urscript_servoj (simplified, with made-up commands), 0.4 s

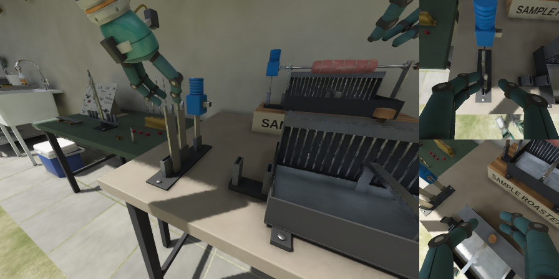R joints 61 83 -20 110 86 -82 112, 519 -325 1124, 54 18 -82, 32 -95 0, 37, tips 0 -28 145, 12 27 147, -12 26 146. L joints 80 58 -54 114 -115 74 -44, 534 94 1011, 49 -28 -82, -47 -88 2, 31, tips 0 24 145, 12 -24 147, -12 -24 147. Torso joints 470. Base. Head 0 24. Camera 200 0 1055, 91 0 -41, 0 -100 0
right: servoj([1.0622, 1.4542, -0.3479, 1.9144, 1.5036, -1.4394, 1.9625])
right: rq_move(180)
right: set_thumb([0.000, -0.028, 0.145])
right: set_index([0.012, 0.027, 0.147])
right: set_middle([-0.012, 0.026, 0.146])
left: servoj([1.3889, 1.0079, -0.9486, 1.9904, -2.0020, 1.2898, -0.7689])
left: rq_move(193)
left: set_thumb([0.000, 0.024, 0.145])
left: set_index([0.012, -0.024, 0.147])
left: set_middle([-0.012, -0.024, 0.147])
set_torso([0.470])
set_base([0.000, 0.000, 0.0000])
set_head([-0.0010, 0.4193])

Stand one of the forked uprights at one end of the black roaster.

right: rq_move(181)
right: set_thumb([0.000, -0.027, 0.145])
left: servoj([1.3182, 0.9932, -0.9834, 1.9777, -2.0749, 1.2263, -0.7846])
left: rq_move(217)
left: set_thumb([0.000, 0.017, 0.144])
left: set_index([0.012, -0.017, 0.145])
left: set_middle([-0.012, -0.017, 0.145])
set_head([0.0005, 0.4175])
